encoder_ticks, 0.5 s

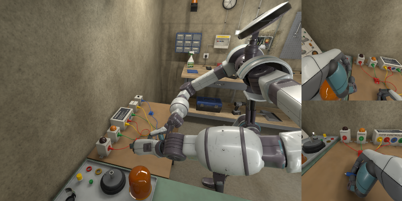R joints 64 6 -90 93 10 -64 114, 574 337 -2, 4 53 -85, 100 -8 0, 0, tips 25 42 132, 27 69 134, 9 53 89. L joints 72 99 -80 107 115 -21 23, 571 550 230, 22 -61 -76, -94 -35 0, 12, tips 24 -36 133, 26 -81 136, 9 -55 93. Torso joints 548. Base. Camera 388 1070 803, 24 -84 -49, -96 -27 -1
2773,2119,1022,3101,2157,1317,3341,0,25,42,132,27,69,134,9,53,89,2866,3172,1141,3268,3357,1813,2307,12,24,-36,133,26,-81,136,9,-55,93,548,0,0,2048

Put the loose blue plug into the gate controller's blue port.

2793,2119,1038,3118,2175,1278,3349,0,25,50,129,28,61,131,9,53,82,2866,3172,1140,3268,3356,1814,2307,12,24,-36,133,26,-81,136,9,-55,93,548,0,0,2048
